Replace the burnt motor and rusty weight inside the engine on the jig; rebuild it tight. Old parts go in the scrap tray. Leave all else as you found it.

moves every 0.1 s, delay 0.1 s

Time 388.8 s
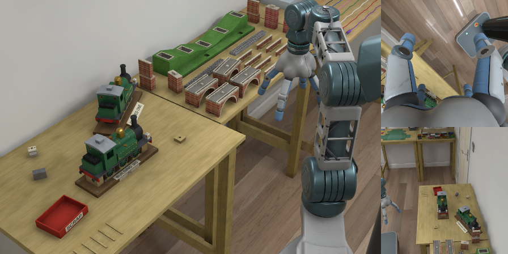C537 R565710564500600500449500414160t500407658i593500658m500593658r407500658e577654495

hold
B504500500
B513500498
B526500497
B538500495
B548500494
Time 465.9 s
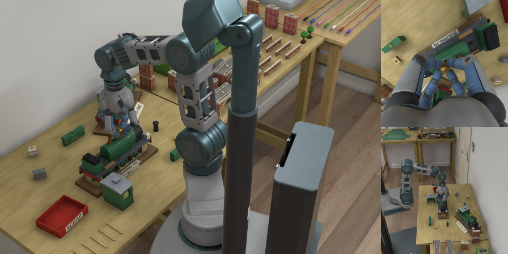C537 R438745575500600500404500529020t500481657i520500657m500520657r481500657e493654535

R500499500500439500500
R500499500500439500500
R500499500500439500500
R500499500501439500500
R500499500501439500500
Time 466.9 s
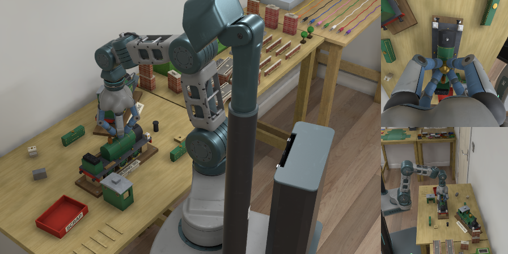C537 R437745575500600500532500405020t500481657i520500657m500520657r481500657e495655538

R500499500500475500500
hold
hold
Rt500509496i484501492m501483491r515501493
Rt500507497i488501494m501487494r511501495
R500499500500503500500t500502499i496500498m500495498r504500498
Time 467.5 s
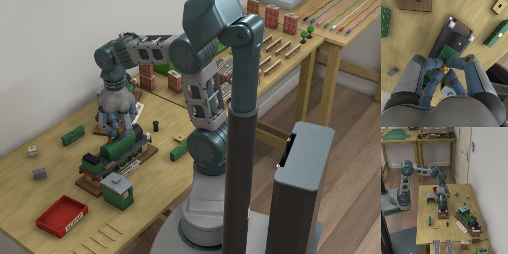C537 R437745575500600500561500421020t500481657i520500657m500520657r481500657e495656538

R500499500500507500500t500499500i501500500m500501500r499500500
R500499500500518500500t500497500i503500500m500503500r497500500
R500498500500529500500i503500500
R500498500500543500500m500502499e503500500
R501498500500552500500t500499500m500502500r499500500
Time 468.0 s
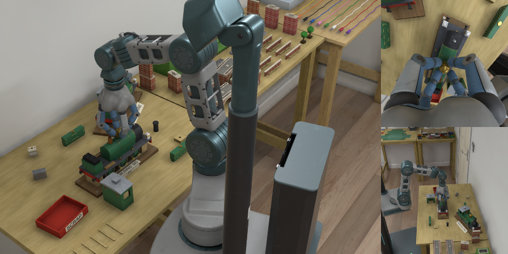C537 R437744575500600500540500408026t500478657i523500657m500523657r478500657e495655538

R501499500500557500500t500498500i501500500r498500500
R500500500500558500500i501500500
R499500500500558500500m500501500r498500500
R500500500500558500500i501500500
R500500500500558500500t500499500
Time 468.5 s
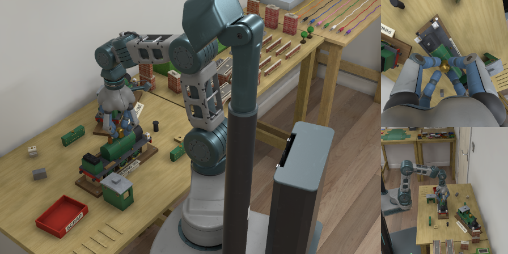C537 R438744575500600500445500416030t500475657i525500657m500525657r475500657e495655537

R500500500500558500500
R500500500500558500500
R500500500500558500500e499500500
R500500499499558500500
R501500500499558500500
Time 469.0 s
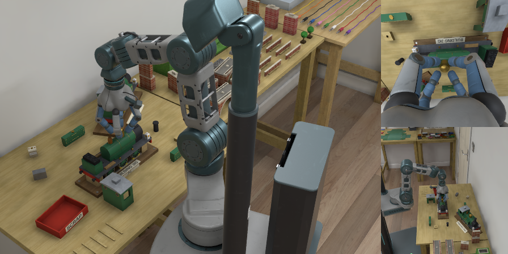C537 R437744575500600501400500505031t500475657i525500657m500525657r475500657e494654536

R500500500500558500500
R499500500500558500500
R500500500500558500500
R500500500500558500500
R500500500500558500500
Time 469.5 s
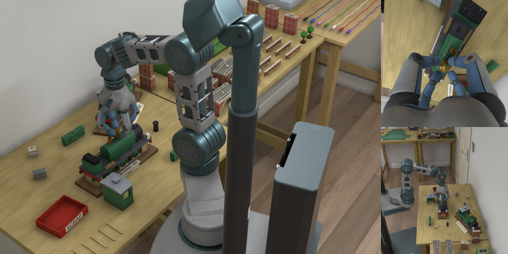C537 R438744575500600500454500589031t500475657i525500657m500525657r475500657e492654534

R500500500500558500500e498500497
R500500500500558500500
R500500500500558500500
R500500499500558500500
R500500499500558500500
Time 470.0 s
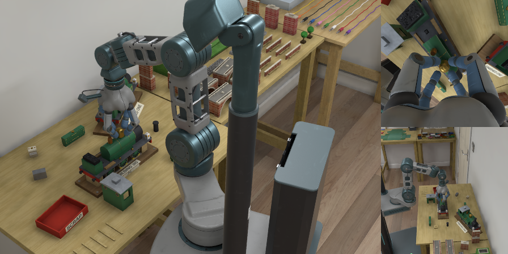C537 R438744575500600500553500585031t500475657i525500657m500525657r475500657e490654532

R500500500500558500500
R500501500500558500500e495499495
R500501500500558500500
R500501500500554500500
R500501500501535500500
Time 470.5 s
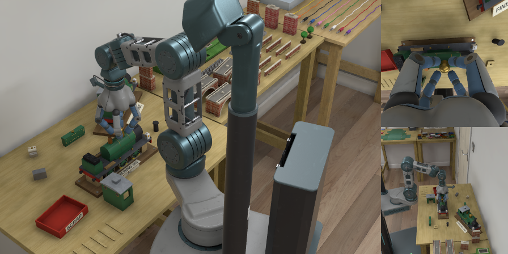C537 R438744575500600500600500496031t500475657i525500657m500525657r475500657e487654528

hold
R500500500500502500500
hold
hold
R500500500500498500500t500504500i496500500m500495500r504500500
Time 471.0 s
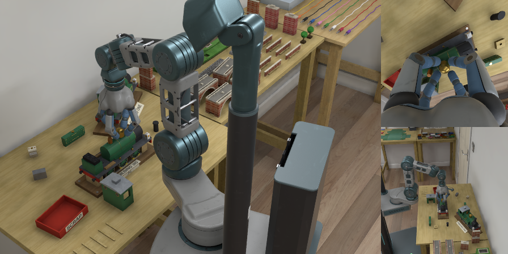C537 R437744575500600500594500466031t500475657i525500657m500525657r475500657e485654527

R501500500500497500500
R500500500500496500500i496500500r504500500
R500500500500493500500t500504500i495500500m500495500r504500500
R500499500500484500500m500499500r504500500
R500500500500474500500t500501500i498500499m500497499r502500499
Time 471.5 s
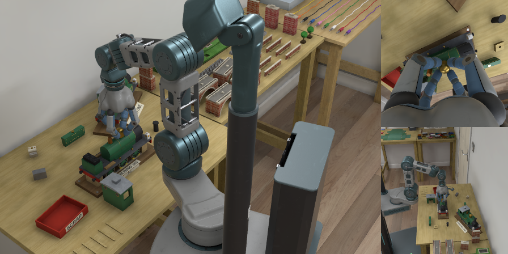C537 R438744575500600500596500472023t500478657i521500658m500521658r479500657e486654527

R500500500500460500500t500504498i492500496m500491496r508500496
R500500500500449500500t500508496i486500493m500485493r513500493e508501509
R500500500500443500500t500509495i485500492m500484492r515500493
R500499500500442500500r514500493
R500499500500442500500t500508496i486500493
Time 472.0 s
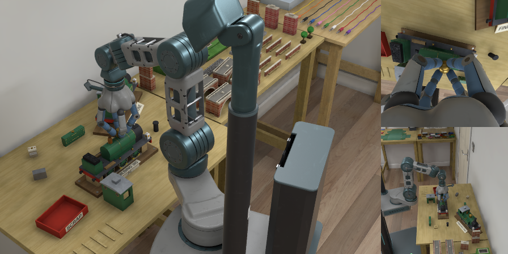C537 R438744575500600500590500544020t500480657i520500657m500520657r480500657e488654530

R500499500500442500500
R500499500500441500500
R500499500500441500500
R500499500500442500500
R500499500500442500500
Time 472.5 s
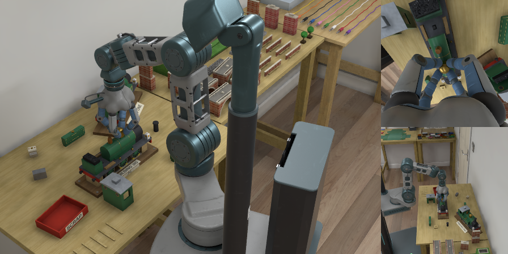C537 R437744575500600500507500600020t500480656i520500657m500519657r480500657e491654533

R500499500500442500500e506501507
R500499500500442500500
R500499500500442500500
R500499500500442500500
R500499500500441500500
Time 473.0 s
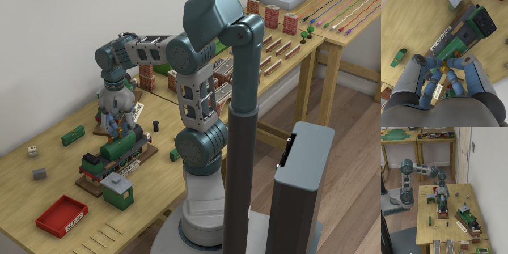C537 R437744575500600500417500556020t500480656i520500657m500519657r480500657e493654535

R500499500500441499500
R500499500500442499500
R500499500500442500500
R500499500500442500500
R500499500500442500500
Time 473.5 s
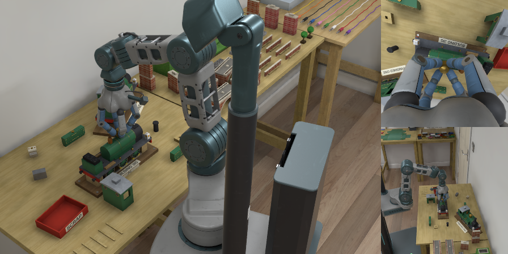C537 R437744575500600500410500456020t500480656i520500657m500520657r480500657e494655537

R500499500500442500500
R500499500500442500500
R500499500501442500500
R500499500501441500500
R500499500500441500500
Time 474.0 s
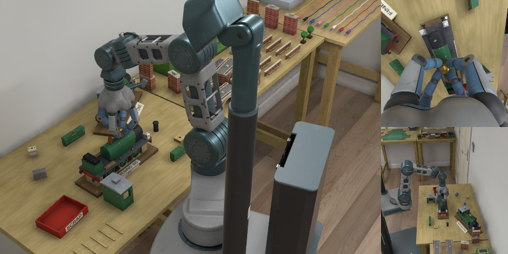C537 R438744575500600500492500400020t500480656i520500657m500519657r480500657e494655538

R500499500500446500500
R500499500500465500500
hold
hold
R500499500500500501500
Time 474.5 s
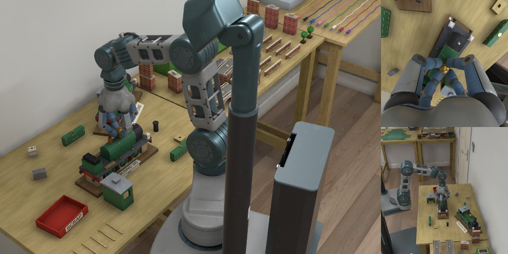C537 R438744575500600500561500421020t500480656i520500657m500520657r480500657e495655538

hold
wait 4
R500498500
hold
hold
R500498500500503500500t500504498i493500497m500492496r507500497
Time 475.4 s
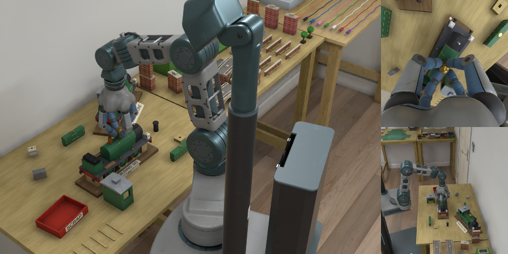C537 R438744575500600500561500421020t500480656i520500657m500520657r480500657e495655538

R500498500500507500500t500499500i499500500m500499500r499500500
R500498500500518500500t500498500i502500500m500502500r498500500
R500498500500529500500t500497500i503500500m500503500r497500500e501501501
R500498500500543500500
R500499500500552500500t500499500
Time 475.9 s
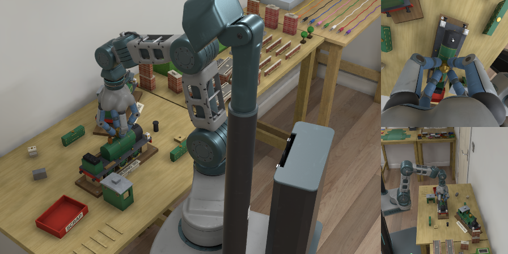C537 R437744575500600500533500406026t500477657i523500657m500523658r477500657e495655538

R500500500500557500500t500499500i502500500m500503500r498500500
R500500500500558500500i502500500
R500500500500558500500t500498501i502500500
R500500500499558500500r499500500
R500500499499558500500e499500501
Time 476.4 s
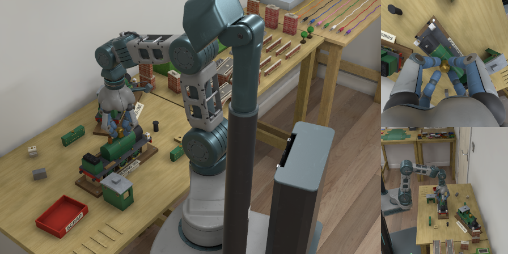C537 R437743575500600501437500422031t500475657i525500657m500526658r475500657e495655537

R500500500500558500500
R500500500500558500500
R499500500500558500500
R500500500499558500500
R501500500500558500500
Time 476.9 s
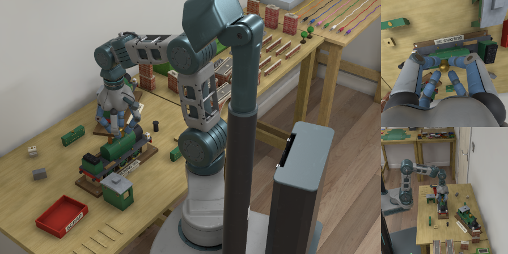C537 R437743575500600501401500515032t500474658i525500657m500526658r475500657e494655536

R500500500500558500500
R499500500500558500500
R500500500500558500500e499500498
R501500500500558500500
R501500500500558501500
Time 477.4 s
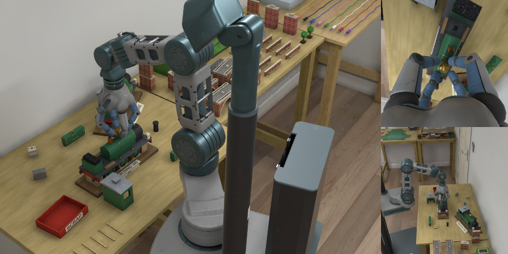C537 R437743575500600500463500593032t500474658i525500657m500526658r475500657e492654534

R500500500500558501500
R499500500500558500500
R500500500500558500500
R500500500500558500500
R500499500500558500500e496499496
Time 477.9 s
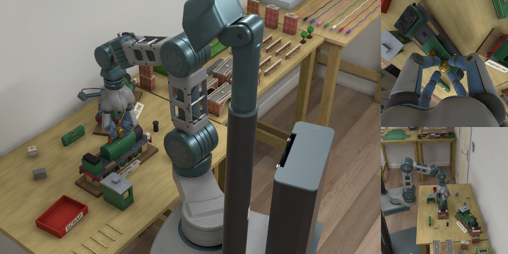C537 R437743575500600500562500579032t500474658i525500657m500526658r475500657e490654531

R500500500500558500500
R500501500500558500500
R500501499500558500500
R500501499500554500500
R500500500500535500500
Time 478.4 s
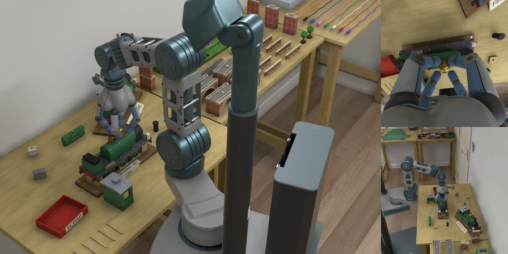C537 R437744575500600500599500487032t500474658i525500657m500526658r475500657e487654528

R500500500
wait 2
R500500500500500500500
Rt500505500i495500500m500494500r504500500
R500500500500499500500
R500500500500497500500t500506500i495500500m500494500r504500500
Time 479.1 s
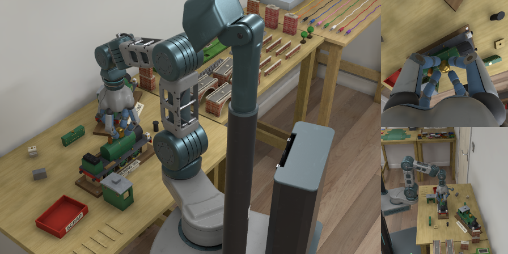C537 R437744575500600500594500466030t500475658i525500657m500525658r475500657e485654527

R500500500500495500500t500506500i495500500m500499500r504500500
R500500500500493500500t500500499i500500499r504500500
R500500500500485500500t500503498i497500498m500495498r502500499e505500504
R500500500500474500500t500507497i491500496m500488495r507500496
R500500500500460500500t500509497i487500495m500486494r510500495
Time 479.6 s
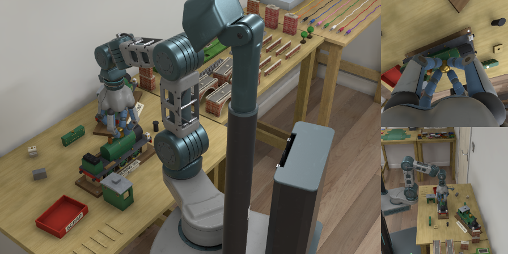C537 R437744574500600500598500478023t500479658i522500658m500522658r479500658e486654527

R500500500500449500500t500510496i487500494m500486493r511500494
R500500500500443500500t500510495i486500493m500484492r512500494
R500500500500442500500t500511495i484500493m500483492r514500494
R500499500500442500500i485500493
R500499500500441500500e508500508
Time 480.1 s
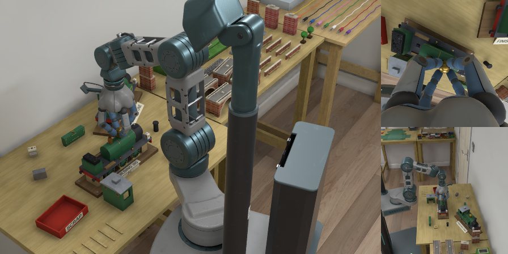C537 R437744574500600500579500562020t500481657i520500657m500520658r480500657e489654530

R500500500500441500500r514500493
R500500501500442500500
R500500500500442500500
R500499500500442500500
R500499500500442500500
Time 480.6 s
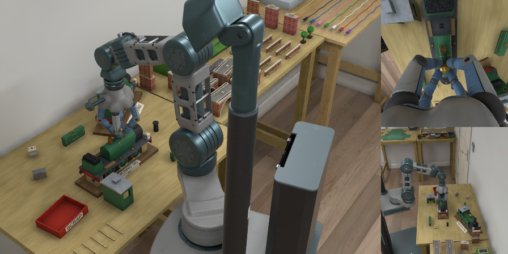C537 R438744574500600500486500599020t500481658i520500657m500520658r480500657e492654533

R500500500500442500500
R500500500500441500500
R499499500500441500500
R499499500500442499500
R499500500500442499500
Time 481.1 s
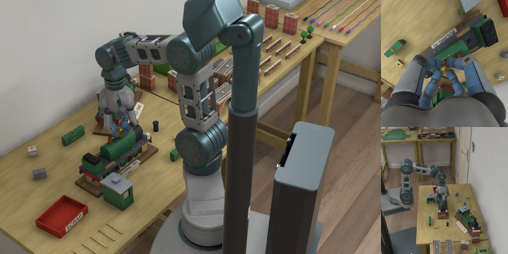C537 R438744575500600500407500537020t500481658i520500657m500520658r480500657e493654535

R500500500500442500500
R500499500500442500500
R500499500500442500500
R500499500500442500500e505502504
R500499500500441500500
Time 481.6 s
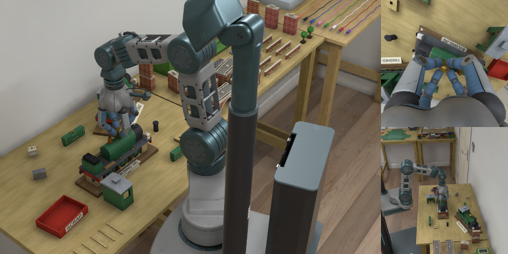C537 R438744575500600500421500439020t500481658i520500657m500520658r480500657e494655537

R500499500500441500500
R500500500500442500500
R500499500500442501500
R500499500500442501500
R500499500501446500500
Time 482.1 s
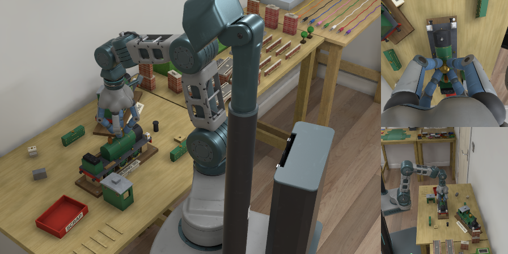C537 R437744575500600500513500401020t500481658i520500657m500520658r480500657e495655538

R500499500501465500500
R500500500500486500500
hold
hold
hold
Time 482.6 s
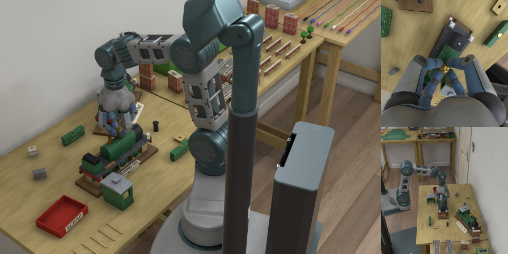C537 R437744575500600500561500421020t500481658i520500657m500520658r480500657e495656538

hold
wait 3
R500500500500503500500t500505498i492500497m500491496r507500497
R500500500500507500500t500501500i501500500m500501500r501500500
R500500500500518500500t500498500i502500500m500502500r498500500
R501500500500529500500t500496500i504500500m500504500r496500500
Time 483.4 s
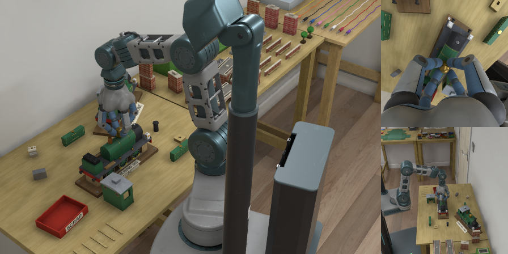C537 R437744575500600500555500416023t500480658i521500658m500522658r479500657e495656538

R501500500500542500500t500495499i504500499m500504499r496500499
R500500500500552500500i503500500m500503500
R499499500500557500500t500498500m500502500r499500500
R500500500500558500500e500500501
R500500500500558500500r499500501
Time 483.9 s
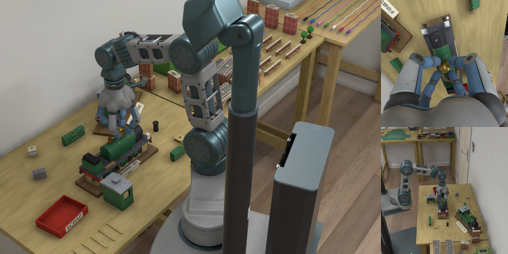C537 R438743575500600500474500403032t500475657i525500658m500526658r475500657e495655537

R501500500500558500500
R499500500500558500500
R499500500500558500500
R500500500500558500500m500499500
R500500500499558500500
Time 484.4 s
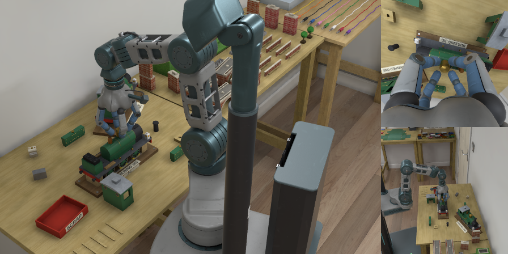C537 R438743575500600501403500474032t500474658i525500658m500526658r474500658e494655537

R500500500500558501500
R500500500500558500500
R500500499500558500500e499500499
R500500500500558500500
R501499500500558500500
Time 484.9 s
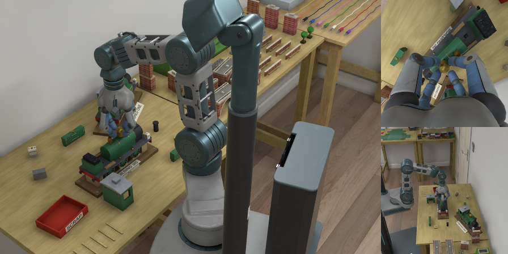C537 R437744575500600500429500570031t500474658i525500658m500525658r474500658e493654535

R500499500500558501500
R499500500500558501500
R500500500500558500500
R500500500499558500500
R500500500500558500500
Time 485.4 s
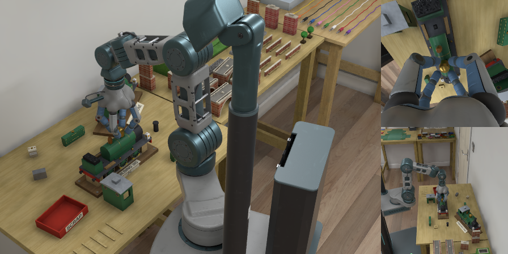C537 R438743575500600500524500597031t500474658i525500658m500525658r474500658e491654533

R500500500500558500500e497500496
R500500499500558500500
R500500500500558500500
R500500500500558500500
R500501500500558500500
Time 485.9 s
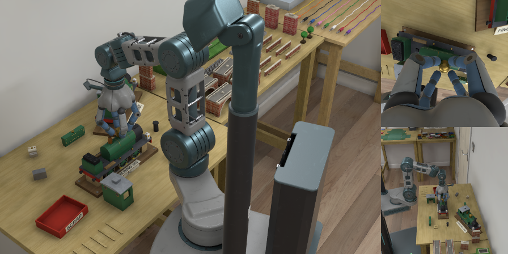C537 R437743575500600500596500528031t500474658i525500658m500525658r474500658e489654530

R500501500500554500500
R500500500500535500500e498500497
hold
hold
hold
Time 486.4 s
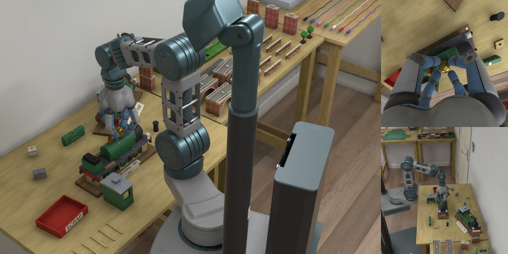C537 R438744575500600500594500466031t500474658i525500658m500525658r474500658e486654527

hold
Rt500506500i495500500m500494500r505500500
R500500500500498500500
R500500500500496500500t500506500i494500500m500494500r505500500
R500500500500492500500t500501500i494500500m500499500r505500500
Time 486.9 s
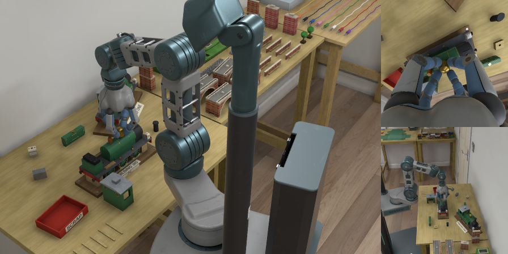C537 R438744575500600500595500468023t500479658i522500658m500521658r478500658e486654528

R500500500500484500500t500502499i498500499m500496498r502500499
R500500500500474500500t500506497i493500496m500490495r508500496
R500500500500460500500t500510495i488500493m500485493r513500493
R500500500500449500500t500512495i484500492m500483492r516500492
R500500500500443500500t500511495i485500493m500483492
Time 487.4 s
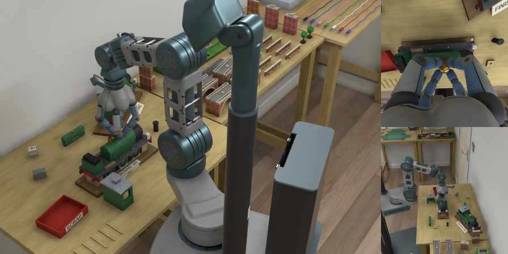C537 R438744575500600500599500515021t500480657i520500657m500520658r480500657e487654529

R500499500500442500500
R500499500500442500500e508500508
R500499500500442500500
R501499500500441500500
R500499500500442500500
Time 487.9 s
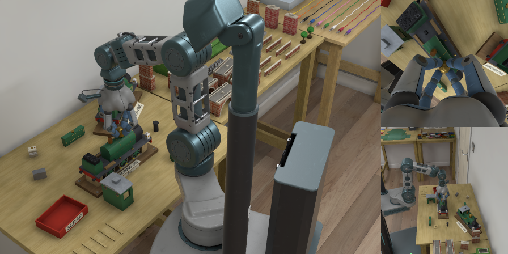C537 R438744575500600500537500593020t500480657i520500657m500520658r480500657e490654532

R500499500500442500500
R500499500500442500500
R500499500500442500500
R500499500500442500500
R500499500500441500500
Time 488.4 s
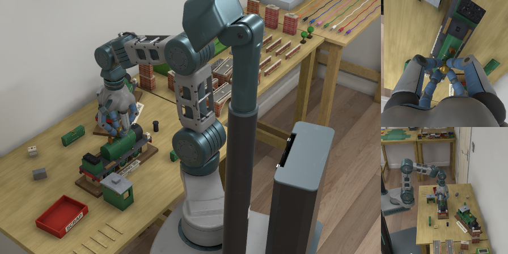C537 R438744575500600500439500579020t500480657i519500657m500520658r480500657e492654534

R500499500500441500500
R500499500500442500500
R500499500500442500500
R500499500500442500500
R500499500500442500500e504502505
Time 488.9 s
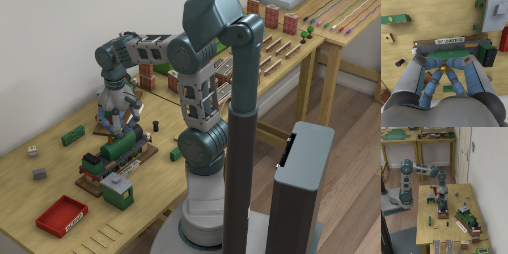C537 R438744575500600500401500486020t500480657i520500657m500520658r480500657e494654536

R500499500501442500500
R500499500501441500500
R499499500500441500500
R500499500500442500500
R500499500500442500500
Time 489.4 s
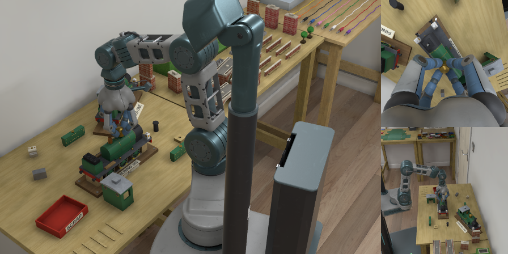C537 R438744575500600500462500407020t500480657i520500657m500520658r480500657e495655537

R500499500501442500500
R500499500500442500500
R500499500500445500500
R500499500500465500500
R500499500500486500500
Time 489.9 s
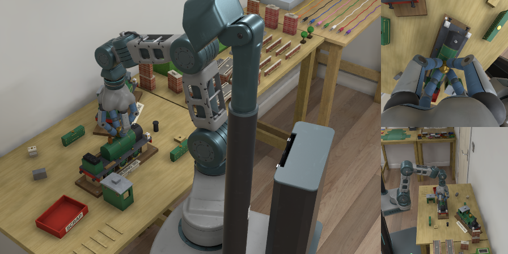C537 R438744575500600500557500418020t500480657i520500657m500520658r480500657e495656538

hold
hold
hold
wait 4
R500499499500503500500t500505498i492500497m500492497r508500497
R500499499500508500500t500501500i501500500m500501500r501500500
